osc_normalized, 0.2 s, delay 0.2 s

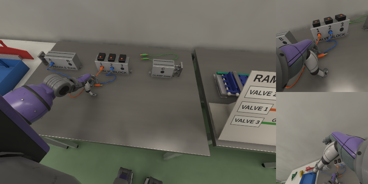R 355 102 573, 1 97 -23, 100 -1 -1, 96, tips 15 -12 123, 21 106 124, 4 106 125, -13 107 122. L 414 345 15, 12 -34 -93, -94 -33 0, 42, tips 15 -8 118, 15 -86 119, 6 -44 74, -10 -40 66. Base. Head 16 57. Camera 110 19 564, 52 15 -84, 28 -96 0

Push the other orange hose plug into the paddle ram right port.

[0.000, 0.000, 0.000, 0.000, 0.000, 0.000, -1.00, 0.000, 0.000, 0.000, 0.000, 0.000, 0.000, 0.000, 0.000, 0.000, 0.000, 0.000, 0.000, -0.063, -0.025, -0.003, 0.000, 0.000, 0.000, 0.14, 0.000, 0.000, 0.000, 0.000, 0.000, 0.000, 0.000, 0.000, 0.000, 0.000, 0.000, 0.000, 0.000, 0.000, 0.000, 0.000, 0.000]
